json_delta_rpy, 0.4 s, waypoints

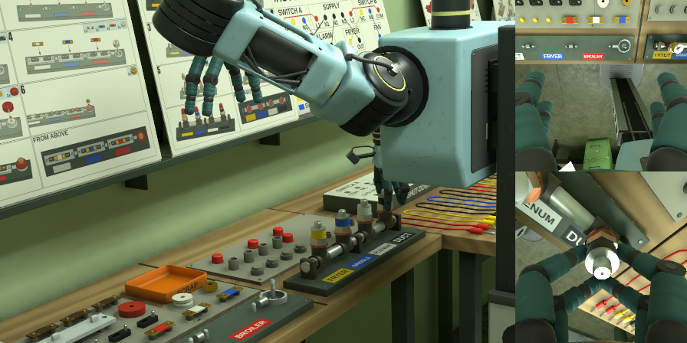R 345 -338 84, -6 -6 -100, 69 -72 0, 23, tips 18 -19 130, 19 21 131, -19 5 126, -19 -5 126. L 358 201 389, 0 0 -100, 0 -100 0, 112, tips 19 66 131, 19 -66 131, -19 -66 131, -19 66 131. Base. Camera -544 1279 597, 60 -77 -23, -79 -60 -5

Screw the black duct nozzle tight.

{"right": {"position": {"x": -2.6, "y": 13.2, "z": 0.3}, "rotation": {"roll": 0.3, "pitch": 0.2, "yaw": -46.6}, "grip": 0.08, "thumb": {"thumb_x": 0.4, "thumb_y": 24.0, "thumb_z": -11.0}, "index": {"index_x": 0.0, "index_y": -37.5, "index_z": -21.0}, "middle": {"middle_x": 0.0, "middle_y": -19.2, "middle_z": -11.8}, "ring": {"ring_x": 0.0, "ring_y": 19.2, "ring_z": -11.9}}, "left": {"position": {"x": 0.4, "y": 0.4, "z": -0.2}, "rotation": {"roll": -0.1, "pitch": 0.0, "yaw": 0.0}}, "base": {"forward": 0.1, "left": 0.1, "turn_left": 0.0}}
